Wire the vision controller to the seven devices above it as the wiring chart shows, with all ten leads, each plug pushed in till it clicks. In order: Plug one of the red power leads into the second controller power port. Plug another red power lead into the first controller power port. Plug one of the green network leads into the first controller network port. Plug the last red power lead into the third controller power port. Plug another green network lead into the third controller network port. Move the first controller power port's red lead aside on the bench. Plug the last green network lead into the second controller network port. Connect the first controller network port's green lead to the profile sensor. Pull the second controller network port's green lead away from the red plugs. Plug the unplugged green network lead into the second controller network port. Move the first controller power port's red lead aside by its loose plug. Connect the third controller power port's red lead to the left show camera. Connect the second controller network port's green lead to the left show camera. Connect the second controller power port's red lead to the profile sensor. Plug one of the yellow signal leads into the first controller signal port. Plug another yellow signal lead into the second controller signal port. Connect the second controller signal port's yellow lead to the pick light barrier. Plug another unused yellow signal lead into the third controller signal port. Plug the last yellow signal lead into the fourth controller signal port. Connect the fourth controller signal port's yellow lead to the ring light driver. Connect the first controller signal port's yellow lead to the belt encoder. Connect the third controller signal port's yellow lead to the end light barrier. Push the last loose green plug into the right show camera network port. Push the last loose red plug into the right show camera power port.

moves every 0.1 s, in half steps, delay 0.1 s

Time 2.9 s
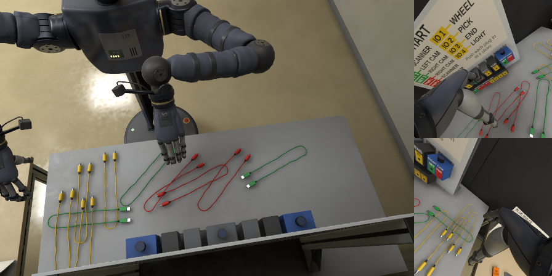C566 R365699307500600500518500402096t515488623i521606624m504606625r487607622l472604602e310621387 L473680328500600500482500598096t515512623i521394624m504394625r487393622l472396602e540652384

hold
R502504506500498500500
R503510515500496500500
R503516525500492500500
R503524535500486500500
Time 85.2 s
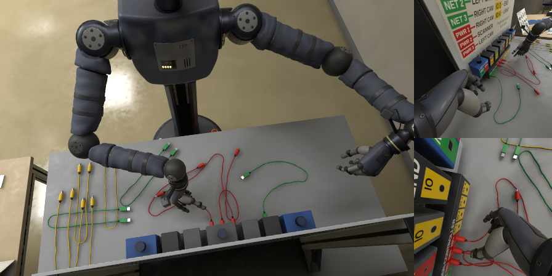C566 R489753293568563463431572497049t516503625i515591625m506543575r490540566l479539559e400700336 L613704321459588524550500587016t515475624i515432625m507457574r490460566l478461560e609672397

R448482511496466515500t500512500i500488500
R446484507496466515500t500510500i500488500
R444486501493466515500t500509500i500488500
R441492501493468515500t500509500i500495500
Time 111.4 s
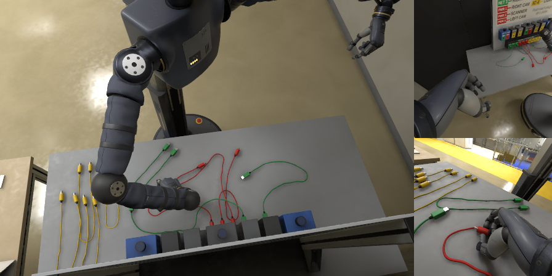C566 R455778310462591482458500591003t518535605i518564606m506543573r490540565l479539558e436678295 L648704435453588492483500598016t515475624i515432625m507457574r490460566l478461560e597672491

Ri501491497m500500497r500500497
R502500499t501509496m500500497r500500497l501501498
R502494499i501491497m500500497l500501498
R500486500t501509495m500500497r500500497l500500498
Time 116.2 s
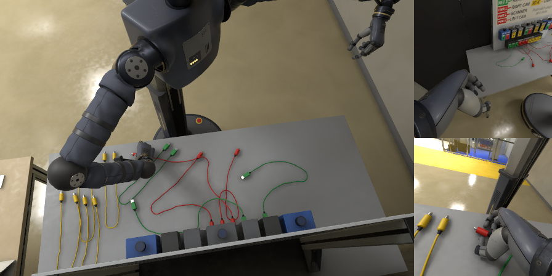C566 R425778354458591505512500599013t517527606i517568608m506543573r490541564l478540556e409671303 L648704435453588492483500598016t515475624i515432625m507457574r490460566l478461560e597672491

Rr500500502l501499503
hold
R500498500
R500488500
R500476500
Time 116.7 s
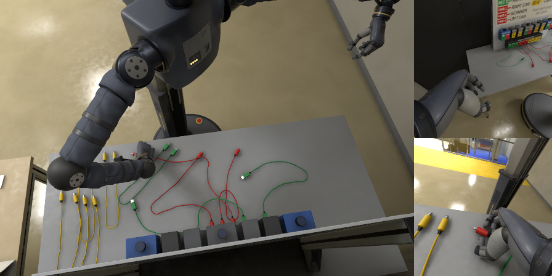C566 R425777354458591505512500599013t517527606i517568608m506543574r490541566l479539559e408671303 L648704435453588492483500598016t515475624i515432625m507457574r490460566l478461560e597672491

R500462500
R500452500
R500446500
R500450500
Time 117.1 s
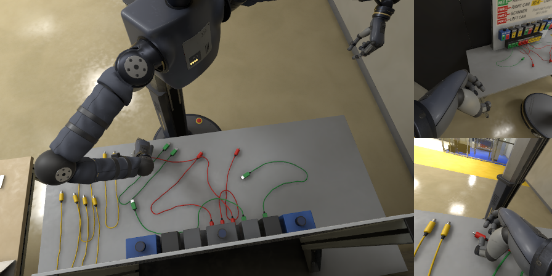C566 R425767354458591505512500599014t517527606i517568608m506543574r490541566l479539559e401664306 L648704435453588492483500598016t515475624i515432625m507457574r490460566l478461560e597672491

R500470500
hold
hold
hold
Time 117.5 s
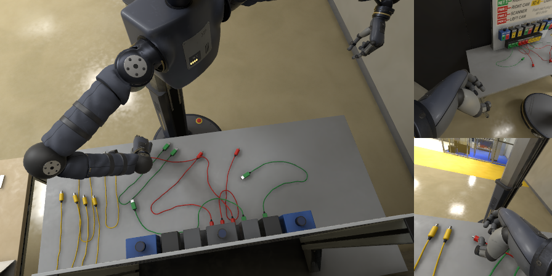C566 R425763354458591505512500599014t517527606i517568608m506543574r490541566l479539559e399662308 L648704435453588492483500598016t515475624i515432625m507457574r490460566l478461560e597672491

R531494492500496500500t500501500i500499499
R568490485500494500500t500505499i501495498m500500499r500500499l500501499
R592488480501490502500t500501500i500499500m500501500r499500500l500501500
R601492476501488502500t500505499i501495499m500500499r500500498l500501499
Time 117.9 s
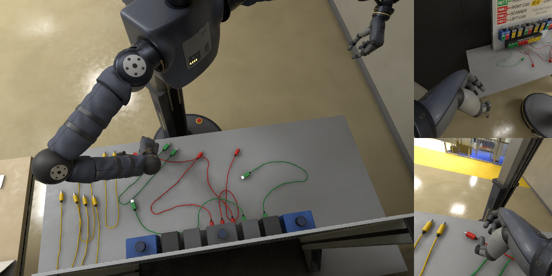C566 R438761351458591503507500600009t518530606i518565607m506543573r490541566l479539559e407666303 L648704435453588492483500598016t515475624i515432625m507457574r490460566l478461560e597672491

R606500475498486501500t500500501i500499501m500500501r500500501l500500501
R604510476498486501500t500502499i500497499m499500500r500499500
R599522477500486500500t500499501i500500501m500500501r500500501
R595530478500488500500
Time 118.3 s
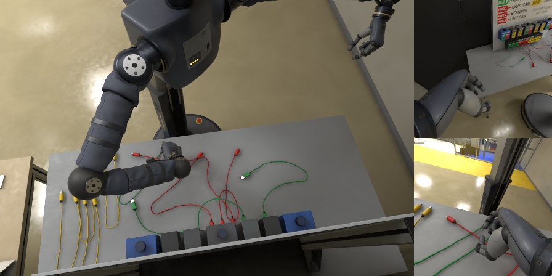C566 R460764346457590499496500600007t517531605i518563607m506543574r490540566l479539559e428675296 L648704435453588492483500598016t515475624i515432625m507457574r490460566l478461560e597672491

R581530483500490500500
R564526486500492500500
R546520489499494498500
R531514492
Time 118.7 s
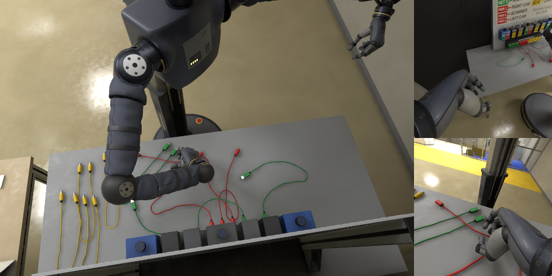C566 R475769342457590496490500600008t517530607i518563608m506543574r490540566l479539560e444682295 L648704435453588492483500598016t515475624i515432625m507457574r490460566l478461560e597672491

R515506497
hold
R500500500
hold
R498502501
R490510510502502499500
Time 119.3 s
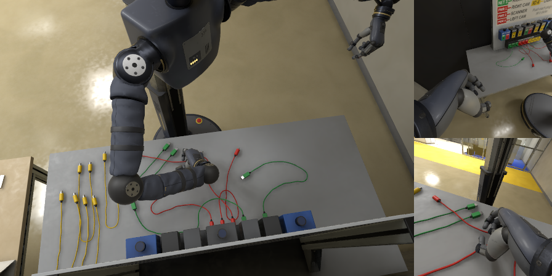C566 R478770342457590496490500599008t517530607i518563608m506543574r490540566l479539560e446682295 L648704435453588492483500598016t515475624i515432625m507457574r490460566l478461560e597672491

R481518519502504499500
R483524517499504498500
R491528511499504498500
R496526505e510508503
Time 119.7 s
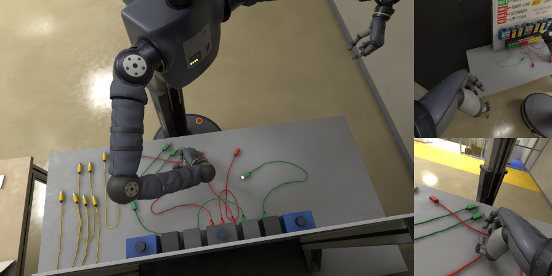C566 R475774345458591497492500600008t517530607i518563608m506543574r490540566l479539560e444685296 L648704435453588492483500598016t515475624i515432625m507457574r490460566l478461560e597672491

R498518501
R500508500
R500504500
hold
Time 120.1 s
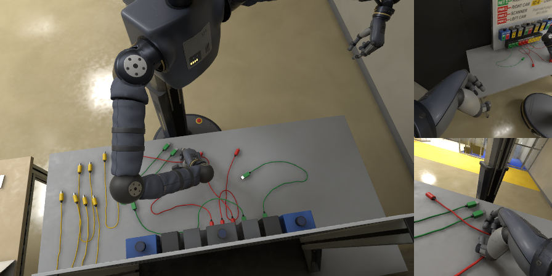C566 R474778345458591497493500600008t517530607i518563608m506543574r490540566l479539560e445686297 L648704435453588492483500598016t515475624i515432625m507457574r490460566l478461560e597672491

Rt500504500i500496500
Rt500505500i500495500
Ri500495500
Ri501495500
